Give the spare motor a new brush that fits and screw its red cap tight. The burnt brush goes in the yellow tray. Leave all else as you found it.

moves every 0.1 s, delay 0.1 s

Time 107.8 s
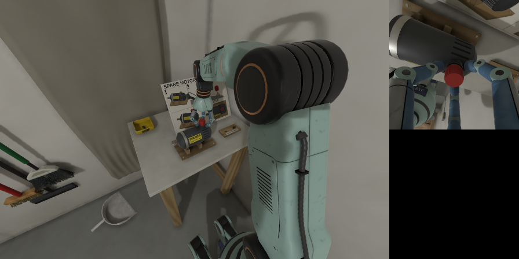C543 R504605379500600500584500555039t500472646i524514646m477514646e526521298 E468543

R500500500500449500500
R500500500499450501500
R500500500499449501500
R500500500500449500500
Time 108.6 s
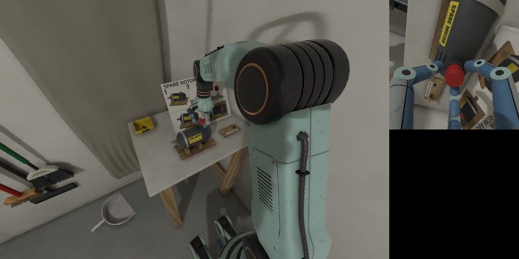C543 R504605379500600500446500584039t500472646i524514646m477514646e526521298 E468543

R500500500499449500500
R500500500500449501500
R500500500500449501500
R500500500500448500500
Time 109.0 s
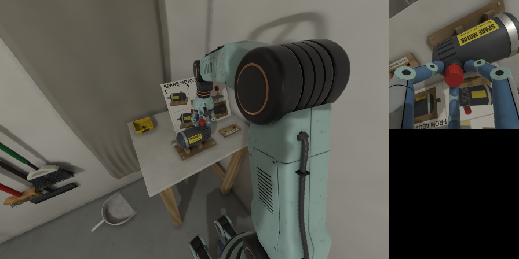C543 R504605379500600500401500513039t500472646i524514646m477514646e526521298 E468543

R500500500500448500500
R500500500499450500500
R500500500499450500500
R500500500500449500500
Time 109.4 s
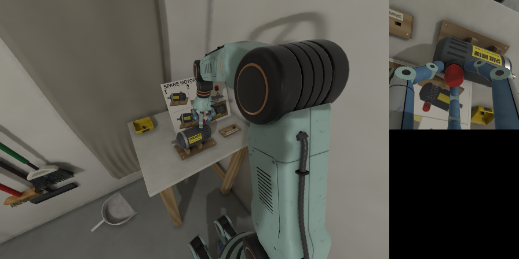C543 R504605379500600500414500449039t500472646i524514646m477514646e526521299 E468543

R500500500500448501500
R500500500500449501500
R500500500500450500500
R500499500500459500500
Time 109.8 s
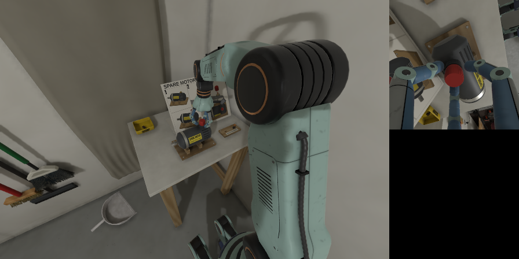C543 R504605379500600500482500402039t500472646i524514646m477514646e526521298 E468543

R500500500500469500500
R500500500500484500500
R500500500500495500500
hold
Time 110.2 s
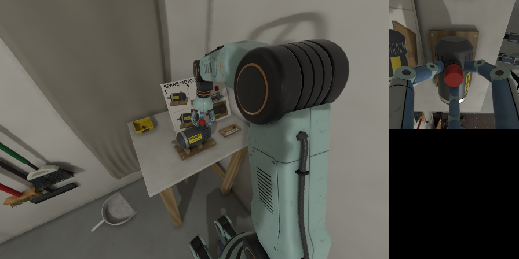C543 R504605379500600500503500400039t500472646i524514646m477514646e526521298 E468543

hold
Rt500504500i496498500m503498500
hold
R500500500500501500500
Rt500504500i496498500m503498500
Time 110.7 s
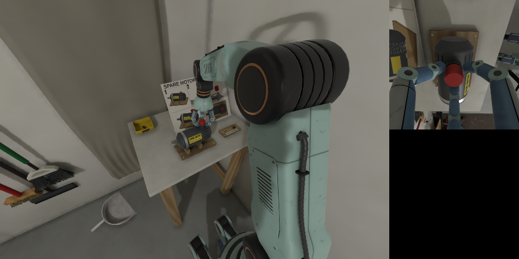C543 R504605379500600500502500400032t500476646i521512646m479513646e526521298 E468543

R500500500500502500500i496498500m503498500
R500500500500503500500t500504500i496498500m503498500
R500500500500510500500t500499500i496498500m503498500
R500500500500519500500t500505498i493496497m506496497
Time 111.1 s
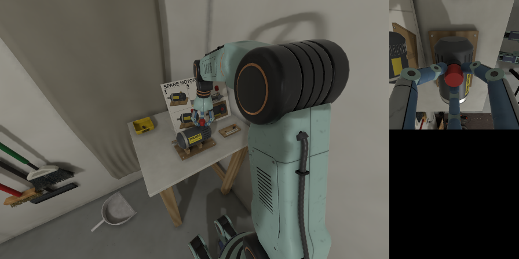C543 R504605379500600500491500400027t500478646i518510647m482511647e526521298 E468543

R500500500500533500500t500518491i478487486m521487487
R499501500500546500500t500529483i466481473m533480474
R499500500500551500500t500531481i463479468m536478470
R500499500500552499500i464480469m535479471
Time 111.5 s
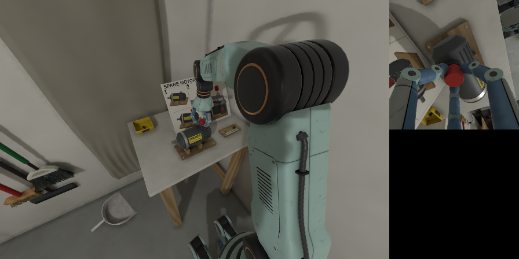C543 R504605379500600500431500428022t500481645i517509645m484510645e526521298 E468543

R500499500500552499500
R500499500501553500500
R500499500501553500500
R500499500500551500500
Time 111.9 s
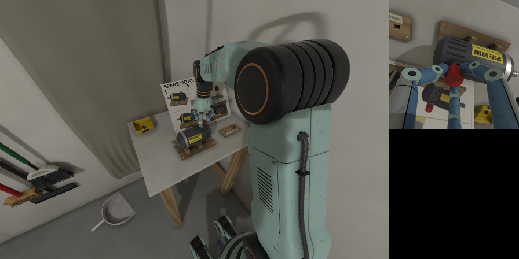C543 R504605379500600500400500490022t500481645i517509645m484511645e526521298 E468543

R500500500500551500500
R500500500500551500500
R500499500500552499500
R500500500500553499500
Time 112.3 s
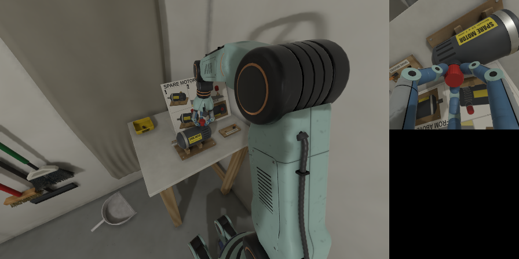C543 R504605379500600500422500563022t500481645i517509645m484511645e526521298 E468543

R500500500500552500500
R500499500500552500500
R500500500500553500500
R500500500501552500500
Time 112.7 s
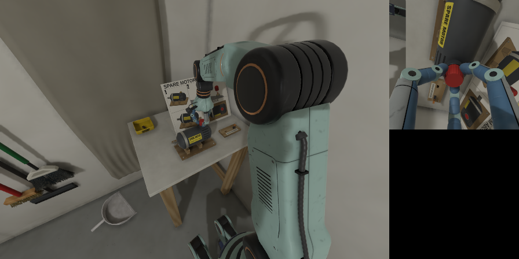C543 R504606379500600500491500600022t500481645i516509645m484510645e526521299 E468543

R500499499501551499500
R500500499500552499500
R500500500500552500500t500529482i464480470m534478472
R500500500500552500500
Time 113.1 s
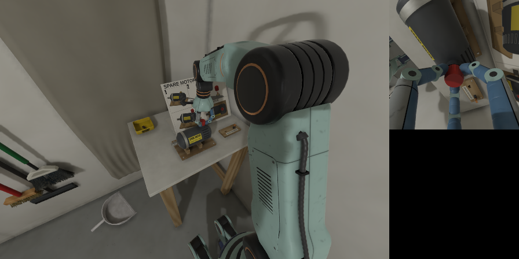C543 R504606379500600500564500577022t500481645i516509645m484511645e526521298 E468543

R500500499500548500500
R500500499500542500500
R500500499500537499500
R500500499500533499500
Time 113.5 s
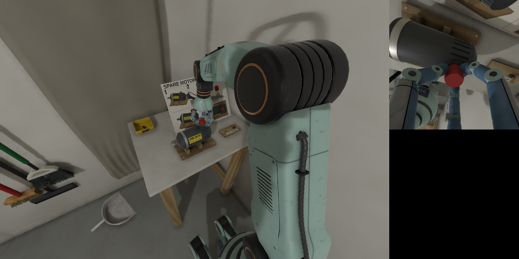C543 R504606379500600500598500521022t500481645i517509645m484511645e526521298 E468543

R500500499500529500500
R500500499500527500500
R500500500500524500500i462482470m532476472
R500500500500520500500
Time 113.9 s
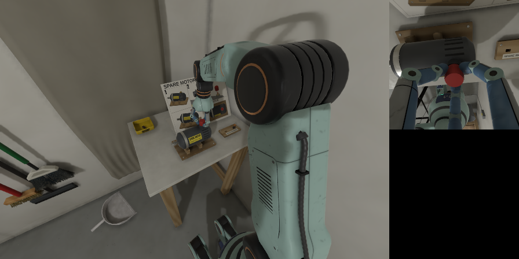C543 R504606379500600500598500481022t500481645i518507645m486512645e526521298 E468543

R500500500500513500500
hold
Ri460485469m530474472
hold
